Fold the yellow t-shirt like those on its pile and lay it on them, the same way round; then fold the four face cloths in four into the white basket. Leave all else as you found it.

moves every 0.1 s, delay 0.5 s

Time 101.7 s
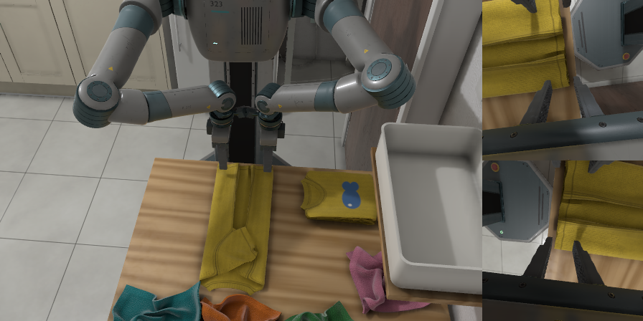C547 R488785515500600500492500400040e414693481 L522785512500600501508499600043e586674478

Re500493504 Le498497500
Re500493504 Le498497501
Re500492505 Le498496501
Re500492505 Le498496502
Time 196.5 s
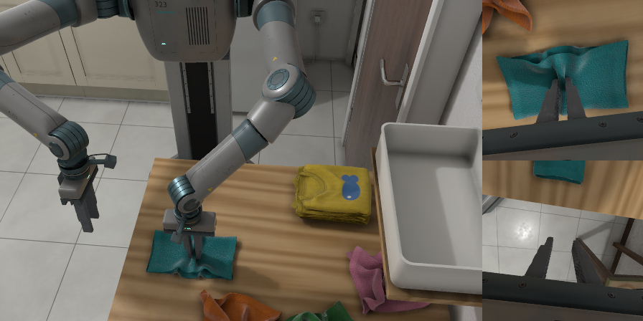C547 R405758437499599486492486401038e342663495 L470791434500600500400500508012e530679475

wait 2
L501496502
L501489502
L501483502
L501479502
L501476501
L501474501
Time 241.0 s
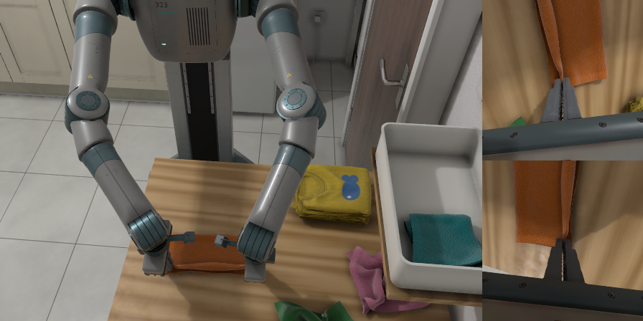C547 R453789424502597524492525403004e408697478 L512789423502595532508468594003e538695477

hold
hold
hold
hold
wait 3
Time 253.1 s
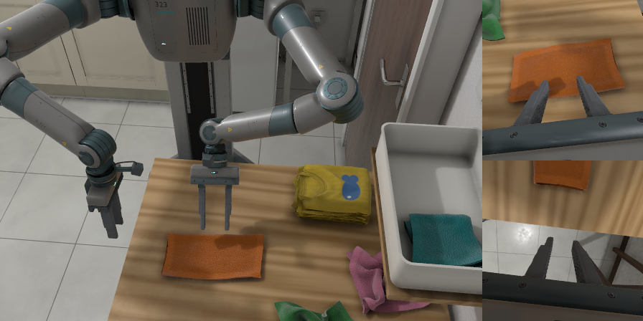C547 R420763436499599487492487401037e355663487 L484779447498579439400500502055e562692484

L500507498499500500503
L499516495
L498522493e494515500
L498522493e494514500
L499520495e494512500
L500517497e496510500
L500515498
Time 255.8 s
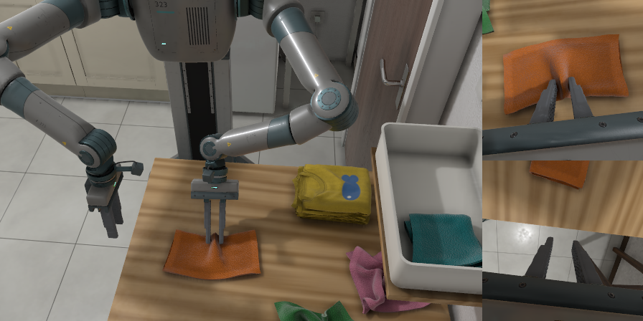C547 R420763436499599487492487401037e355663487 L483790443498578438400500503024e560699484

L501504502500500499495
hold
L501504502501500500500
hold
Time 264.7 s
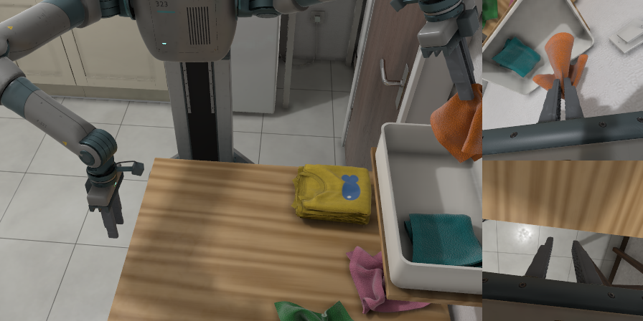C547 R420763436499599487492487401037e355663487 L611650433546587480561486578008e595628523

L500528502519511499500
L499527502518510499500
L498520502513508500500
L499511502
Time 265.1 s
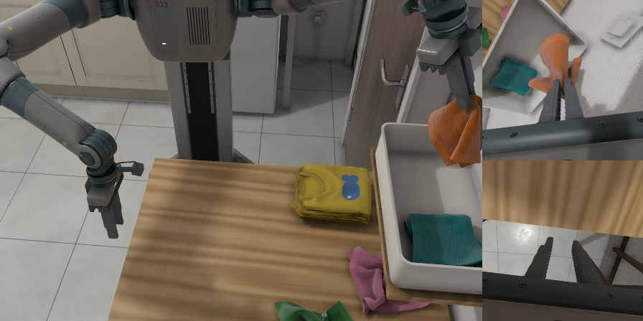C547 R420763436499599487492487401037e355663487 L612655434544589493570470565008e590628517

hold
hold
hold
hold
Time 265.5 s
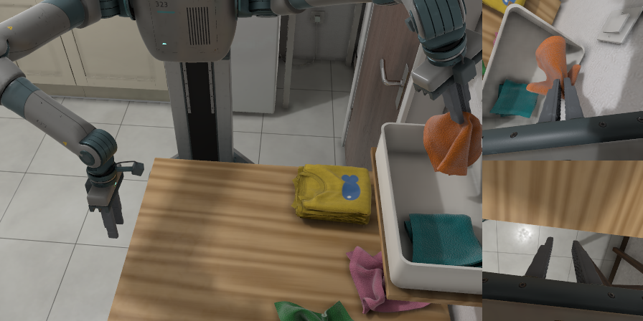C547 R420763436499599487492487401037e355663487 L612665434544589507577458549008e585629512

hold
hold
L497498501
hold
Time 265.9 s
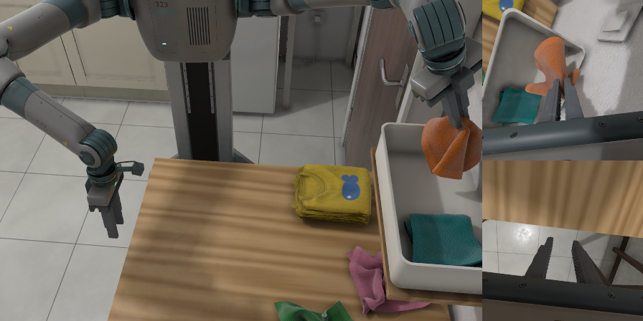C547 R421763436499599487492487401037e355663487 L612667434544589509578457545008e584631510

hold
hold
hold
hold
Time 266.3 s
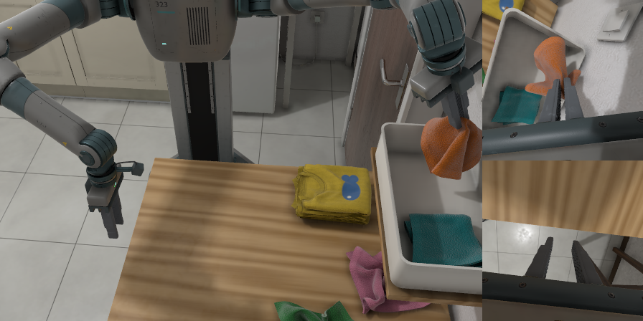C547 R420763436499599487492487401037e355663487 L612667434544589509578457545008e584631510

hold
hold
hold
hold
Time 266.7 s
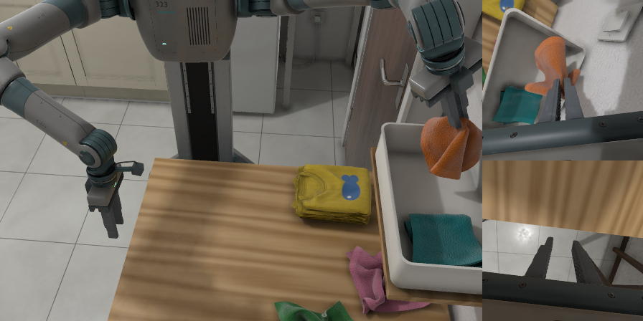C547 R420763436499599487492487401037e355663487 L612667434544589509578457545008e584631510

hold
hold
hold
hold
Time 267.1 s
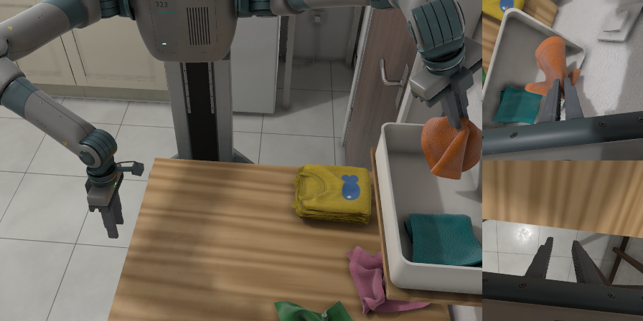C547 R420763436499599487492487401037e355663487 L612667434544589509578457545008e584631510

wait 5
L508507505502500499500
L517515508503499499500
L524520511504499499500
L526518512504499499500
L527513514504499499500
L527508515504499499500
L527505516504498499500
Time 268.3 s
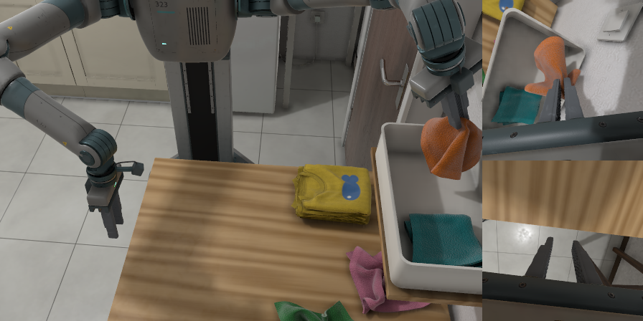C547 R420763436499599487492487401037e355663487 L613668434545589510578456545008e584631510

L526504516504498499500
L522503514505498499500
L516504511
L508504507503499500500
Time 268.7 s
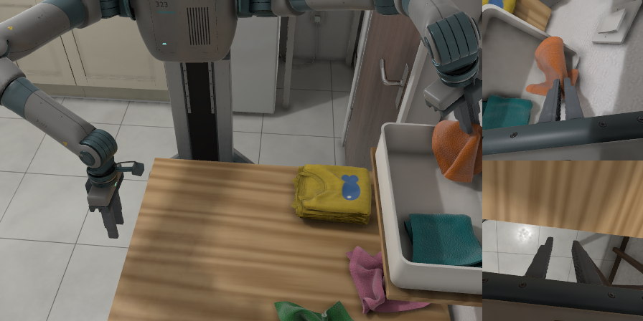C547 R421763436499599487492487401037e355663487 L622674438545588514577454544008e588635511

L500505503501500501500e496502495
L493507499500500502500e494502494
L487508496499500502500
L484510494498500502500
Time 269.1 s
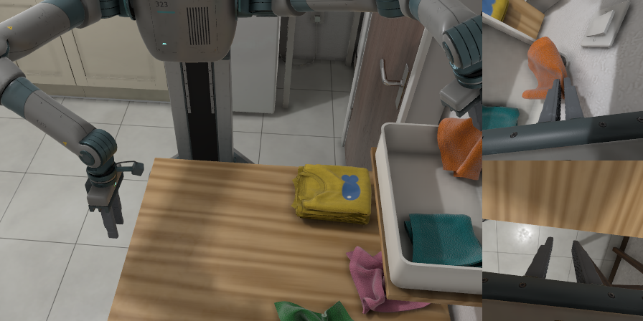C547 R421763436499599487492487401037e355663487 L630676442545587520576452544008e590637512

L483511493498500503500
L483513493498500504500
L483514493498500505500
L481515492497500505500
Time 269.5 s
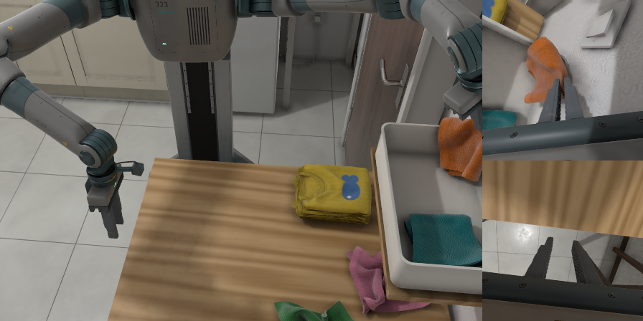C547 R420763436499599487492487401037e355663487 L631678442543588521576452544008e590638512

L480516492497500505500
L480517491497500505500
L480518491497501506500
L480519491497501506500
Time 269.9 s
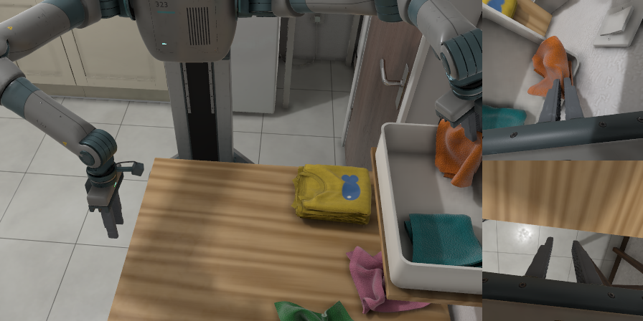C547 R420763436499599487492487401037e355663487 L626682440540590519578456545008e590639511

L480519491496500506500
L479519491496500506500
L479519492496500506500
L480518492497500506500e497508494
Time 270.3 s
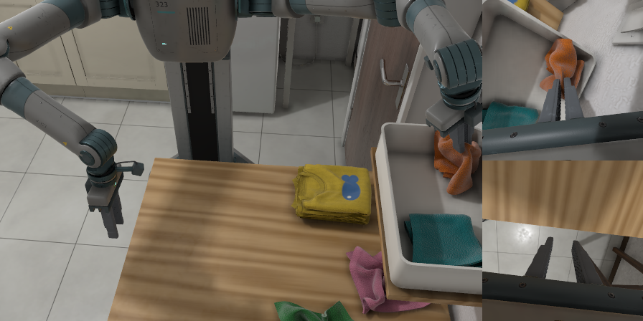C547 R420763436499599487492487401037e355663487 L620688436535592516580462546008e591641510

L481518492497500506500e497507494
L481517492497500506500
L481517492497500505500
L483517493497500505500
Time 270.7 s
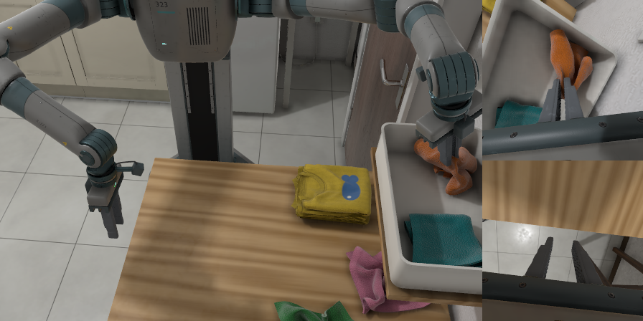C547 R421763436499599487492487401037e355663487 L614694433529595512582468547008e591644509

L484517493497500505500
L484516493497500505500
L485514494497500505500
L486512495
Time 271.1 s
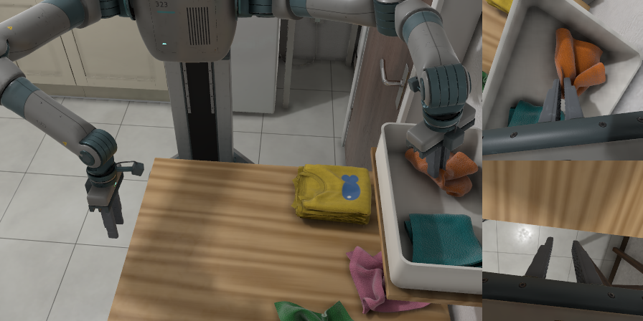C547 R420763436499599487492487401037e355663487 L608701429523597509584475548008e592647508

L488510496498500503500
L488508496498500503500
L489507496
L490507496499500503500
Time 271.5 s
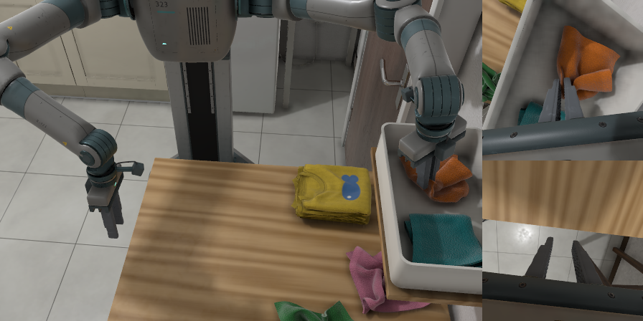C547 R421763436499599487492487401037e355663487 L603707427519598507585480549008e592649508

L491506497499500503500
L493505498
hold
hold
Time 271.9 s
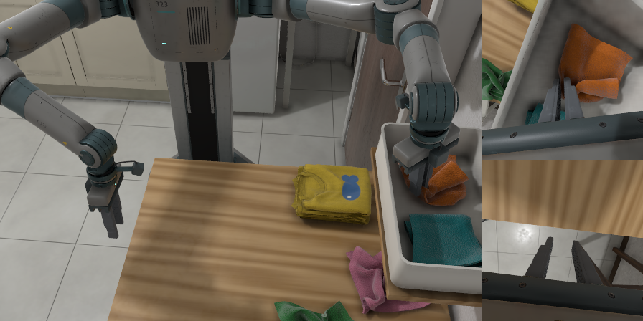C547 R420763436499599487492487401037e355663487 L600710425516599505585484549008e592652507

hold
hold
L505493503500500499500
L510483505500501497500
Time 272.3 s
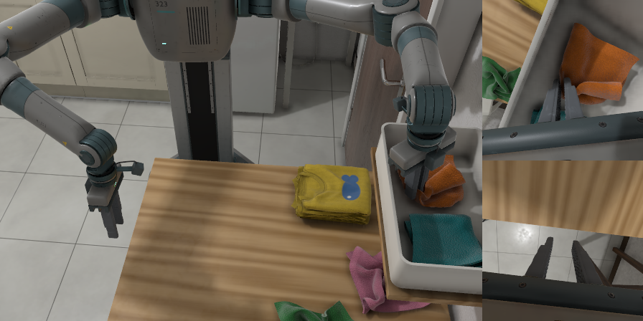C547 R420763436499599487492487401037e355663487 L597711423514599504586486550008e592652506

L514473507501501495500
L516467509501500494500e493483500
L514463510501500494500
L513461510501500493500
L511459510501501492500
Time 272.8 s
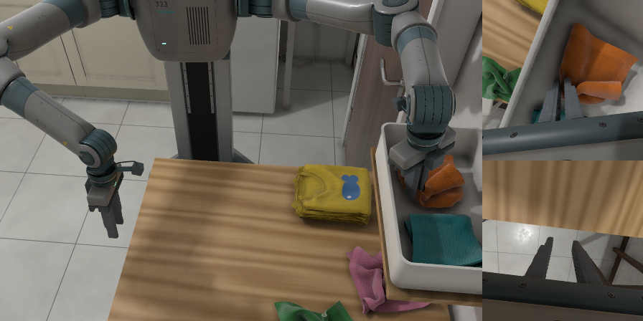C547 R420763436499599487492487401037e355663487 L598710424514599504586485550008e592652506

L510459510502501491500
L510456511502501491500
L509455512502501491500
L508454512502501490500e485478499
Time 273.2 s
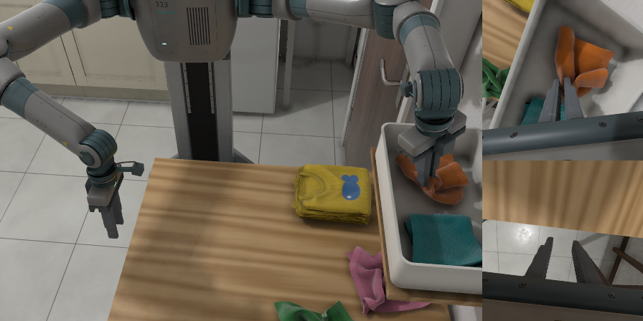C547 R420763436499599487492487401037e355663487 L603700426520598505585480549008e591648507

L507454512502501490500e484477498
L505456509502501490500e481478497
L503457507500500491500
L501459505494496493500
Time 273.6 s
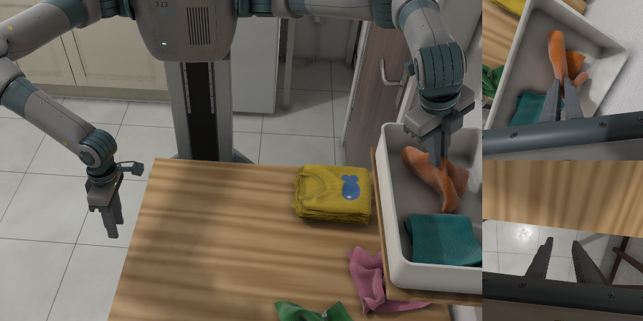C547 R420763436499599487492487401037e355663487 L607687429529596506583472547008e589642508

L499460504487492496500
L498460503482490497500
L497461503479488498500
L495463503478488498500
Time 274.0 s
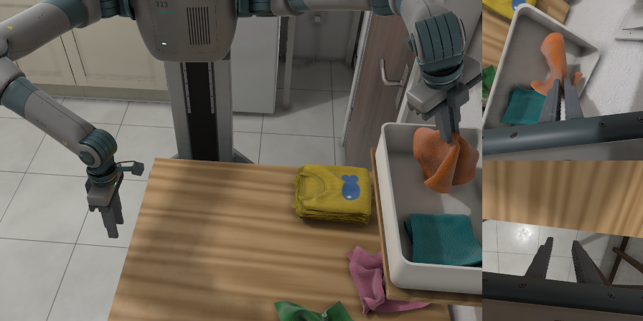C547 R420763436499599487492487401037e355663487 L609673432538592508581462546008e586634509

L493466502478488499500
L492473502478488499500e514493521
L490480502478488500500e514496519
L485488501482489503500
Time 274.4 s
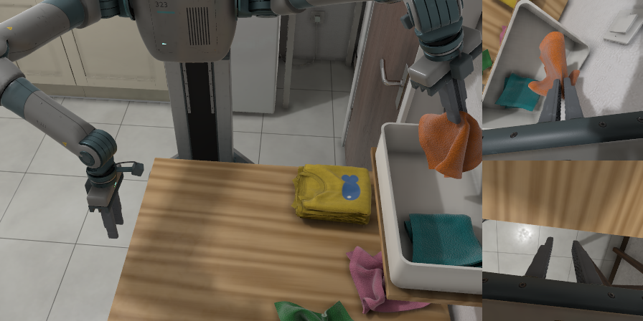C547 R420763436499599487492487401037e355663487 L609661432543590499575465557008e586629513

L477494499486490506500
L464497494489491509500
L452498490491491510500
L441498487491492511500e483494484
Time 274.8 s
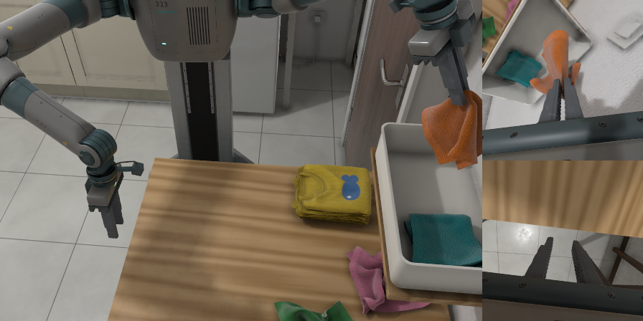C547 R420763436499599487492487401037e355663487 L608650432546587483565480573007e591625521

L436499487492493510500e480493483
L451498491494495507500
hold
hold
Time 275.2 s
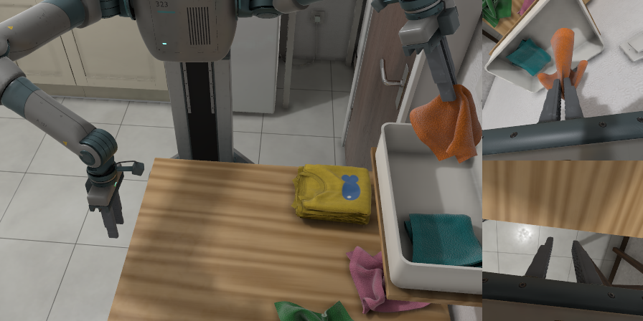C547 R421763436499599487492487401037e355663487 L600649431543586473557497582007e593625524

hold
hold
L499499501
hold
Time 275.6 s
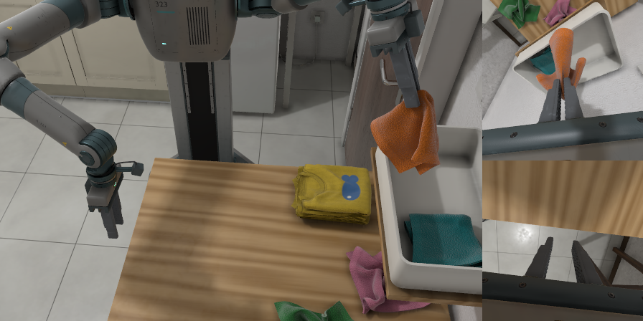C547 R420763436499599487492487401037e355663487 L582648427537588469551509586007e589623520

hold
hold
L476499497496497504500
L454499492494495507500
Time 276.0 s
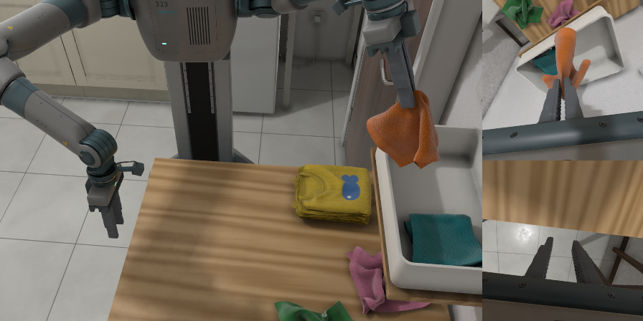C547 R421763436499599487492487401037e355663487 L581648426536588469550510586007e588623520

L437499489492493509500
L435499489492492510500e476494483
L439502492494493509500
L445506496497494509500
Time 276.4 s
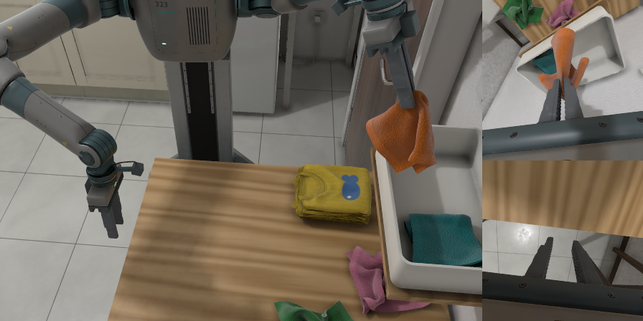C547 R420763436499599487492487401037e355663487 L581649426536588469550510586007e588623519

L449514498499496508500
L451522498500496508500
L452531499501496508500e485508482
L452537499501496508500
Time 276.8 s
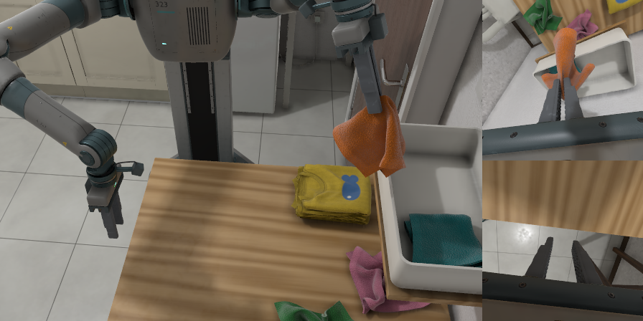C547 R420763436499599487492487401037e355663487 L563649422530588464542521588007e583622515

L453544500501496508500
L454548501501496508500
L456553501501496508500e492521481
L458556501501496508500e492522481
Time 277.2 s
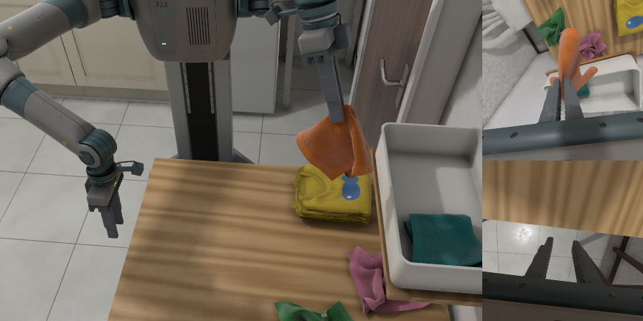C547 R420763436499599487492487401037e355663487 L546654421524590465535526590007e577622511

L459557501501496508500e492524481
L460557501501496509500e492526480
L462556501501495509500e491527480
L464554500501496508500e490527480
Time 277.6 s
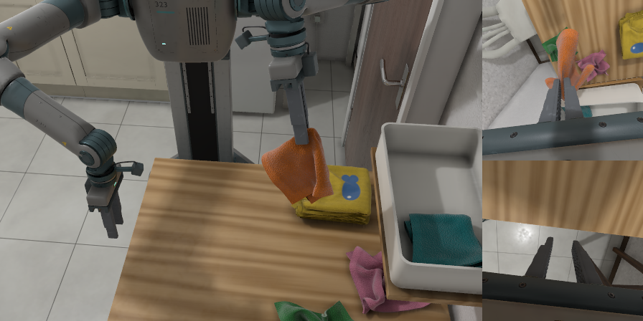C547 R420763436499599487492487401037e355663487 L531668420518593467529527592007e574626505

L466553499501496507500e487526480
L467552499501497506500
L468552499502497505500
L470552499502497505500
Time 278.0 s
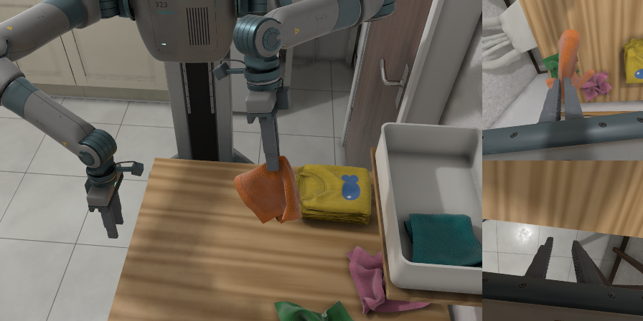C547 R420763436499599487492487401037e355663487 L518687419512594469522528593007e572632500

L471554499502497505500
L472555498502497505500e482530482
L474556499502498504500e482530483
L475557498502498504500e481531484
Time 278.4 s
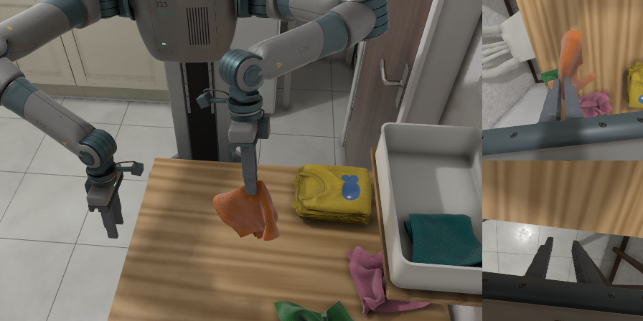C547 R420763436499599487492487401037e355663487 L507705419506595470516528594007e569640494

L476558498502498504500
L479556499502497505500
L485541500
hold
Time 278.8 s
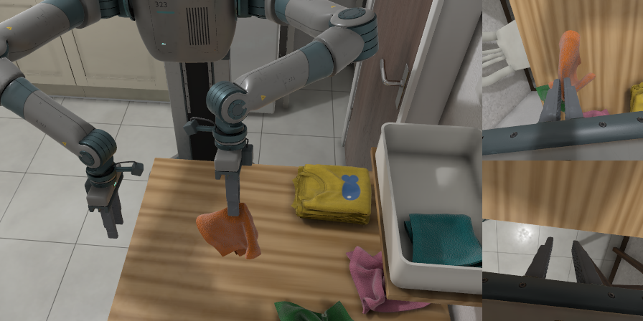C547 R420763436499599487492487401037e355663487 L497723417502596473512526596007e564650488

L497507501
hold
hold
hold
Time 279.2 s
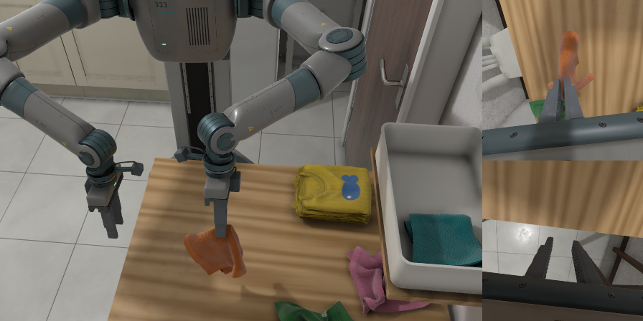C547 R420763436499599487492487401037e355663487 L490741416499597476509524597007e559660483

hold
hold
L502498501
hold
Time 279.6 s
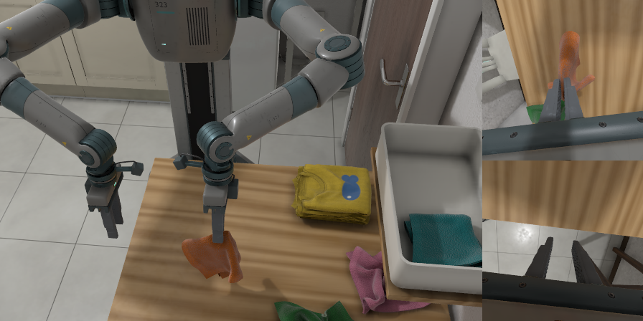C547 R420763436499599487492487401037e355663487 L489745416498597476508524597007e558664482

hold
hold
hold
hold
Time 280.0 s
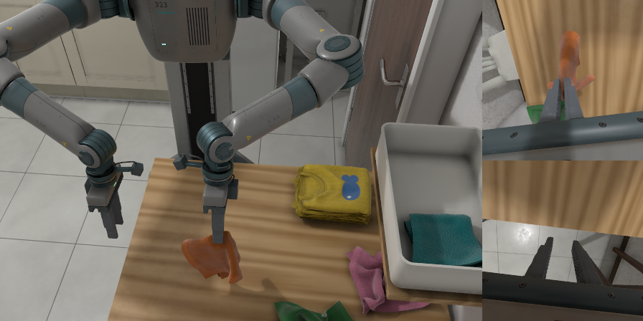C547 R420763436499599487492487401037e355663487 L489745416498597476508524597007e558664482

hold
hold
hold
hold
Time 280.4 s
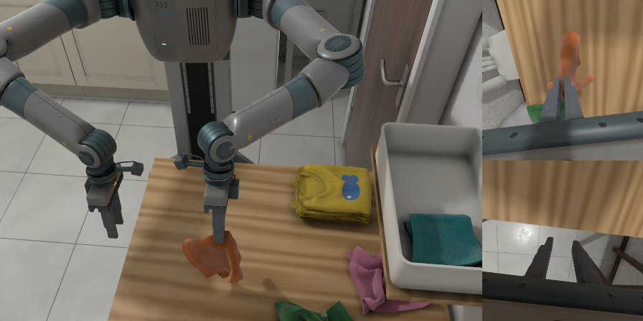C547 R420763436499599487492487401037e355663487 L489745416498597476508524597007e558664482

hold
hold
hold
hold
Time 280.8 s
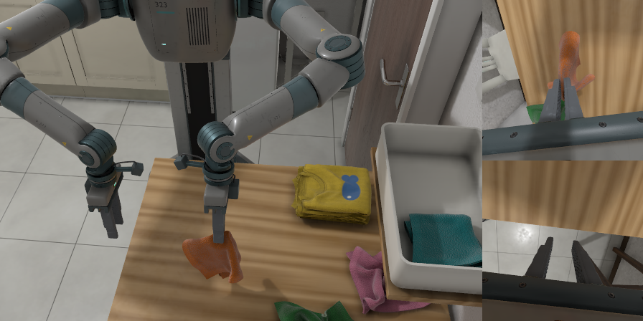C547 R420763436499599487492487401037e355663487 L489745416498597476508524597007e558664482

hold
hold
hold
L498500500501493501500
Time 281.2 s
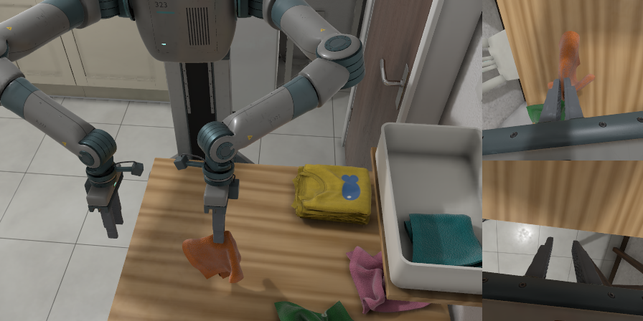C547 R420763436499599487492487401037e355663487 L489745416498597476508524597007e558664482

L496500499502486502500
L494500498503480503500
L494500497504478503500e482501494
L494500497504478504500
L494501497504478504500
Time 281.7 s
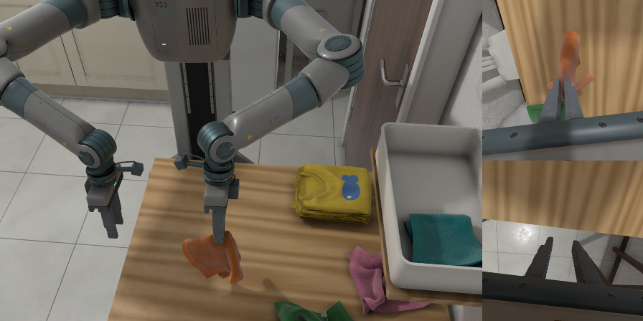C547 R420763436499599487492487401037e355663487 L489745416498597476508524597007e558664482

L494501498503478504500
L494501497503478503500
L494501497503478503500
L494501497504478503500
